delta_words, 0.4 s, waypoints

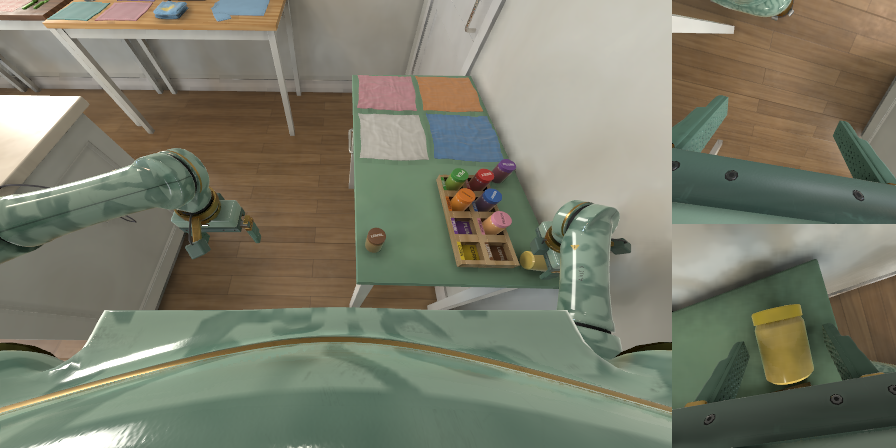R 552 578 197, 34 94 -5, -13 0 -99, 77. L -242 470 215, 0 100 0, -100 0 -1, 110. Base. Head 0 62. Camera 1434, 0 88 47, 100 0 0

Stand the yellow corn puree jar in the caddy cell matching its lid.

R right 4 down 13 ccw 1 L right 0
